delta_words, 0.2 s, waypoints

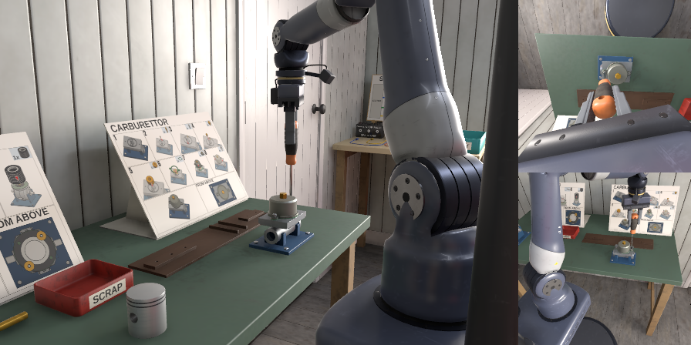R 74 144 1062, 2 100 0, -18 0 -98, 31. Base. Camera 382, 0 21 98, 100 0 0

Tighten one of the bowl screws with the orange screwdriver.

R right 0 cw 20 close 10 B500500500
